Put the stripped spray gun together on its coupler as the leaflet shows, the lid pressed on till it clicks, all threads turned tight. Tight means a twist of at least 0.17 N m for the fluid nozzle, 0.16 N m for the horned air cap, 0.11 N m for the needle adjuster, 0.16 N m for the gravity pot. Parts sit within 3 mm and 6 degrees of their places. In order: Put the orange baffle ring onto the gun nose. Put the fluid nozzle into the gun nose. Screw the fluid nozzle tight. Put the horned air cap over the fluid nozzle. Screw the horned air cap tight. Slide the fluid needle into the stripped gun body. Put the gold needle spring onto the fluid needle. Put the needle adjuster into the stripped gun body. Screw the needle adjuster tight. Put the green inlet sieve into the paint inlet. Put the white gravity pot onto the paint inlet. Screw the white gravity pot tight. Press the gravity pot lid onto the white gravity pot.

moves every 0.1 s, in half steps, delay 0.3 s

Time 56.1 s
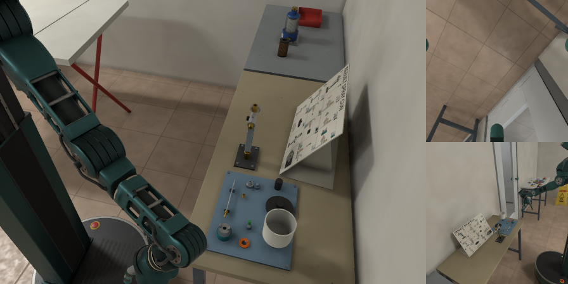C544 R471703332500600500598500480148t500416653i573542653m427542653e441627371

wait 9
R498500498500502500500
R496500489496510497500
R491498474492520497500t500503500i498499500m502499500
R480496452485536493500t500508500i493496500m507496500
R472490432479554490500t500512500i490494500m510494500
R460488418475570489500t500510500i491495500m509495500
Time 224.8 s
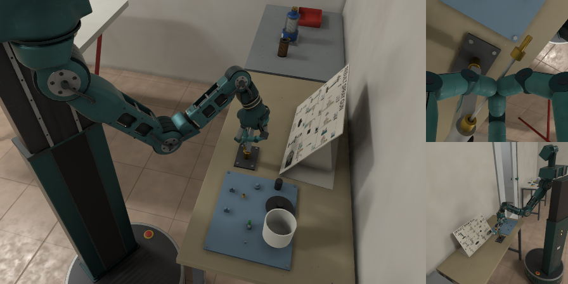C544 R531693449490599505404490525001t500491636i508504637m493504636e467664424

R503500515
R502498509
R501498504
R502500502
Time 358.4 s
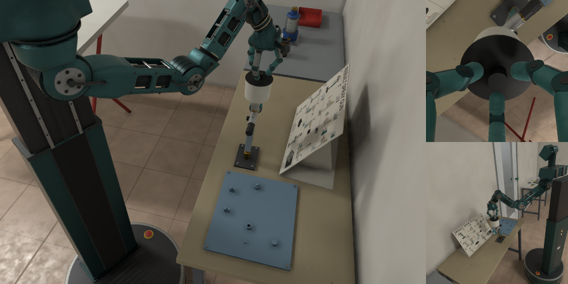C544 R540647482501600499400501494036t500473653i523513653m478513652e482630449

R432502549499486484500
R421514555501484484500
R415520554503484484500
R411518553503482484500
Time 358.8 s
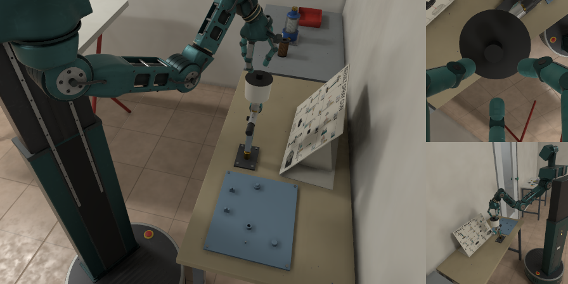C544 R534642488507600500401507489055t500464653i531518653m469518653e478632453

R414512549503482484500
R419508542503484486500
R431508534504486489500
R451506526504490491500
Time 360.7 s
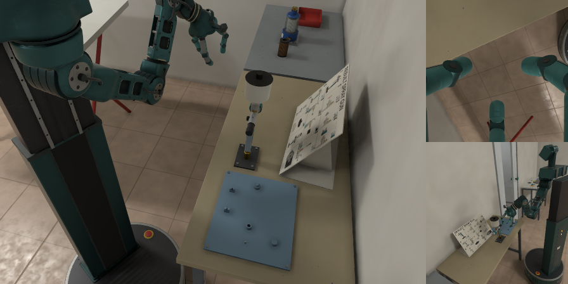C544 R501647507529595509410530467060t500461653i533519653m467519653e451649460

done
